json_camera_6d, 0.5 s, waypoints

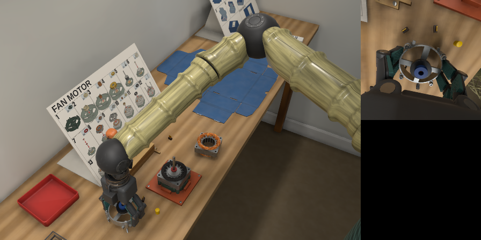R -162 259 1020, 0 74 68, 86 35 -38, 87. Camera 921, 0 -74 -68
{"arm": {"position": [-0.162, 0.259, 1.020], "rotation": [0.515, -0.579, 0.633, 0.857, 0.349, -0.379], "gripper": 0.087}}

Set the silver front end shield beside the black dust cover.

{"arm": {"position": [-0.162, 0.275, 1.034], "rotation": [0.514, -0.577, 0.634, 0.858, 0.352, -0.375], "gripper": 0.070}}
